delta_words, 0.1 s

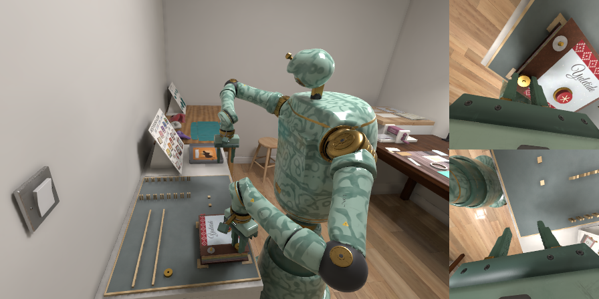R 28 492 946, -1 100 0, -99 -1 -13, 54. L 74 594 538, 0 100 -1, -59 1 81, 25. Base. Camera 1462, 2 42 91, 100 -5 0

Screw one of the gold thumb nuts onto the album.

R right 0 L away 1 tipaway 1 cw 28 close 25 B500500500
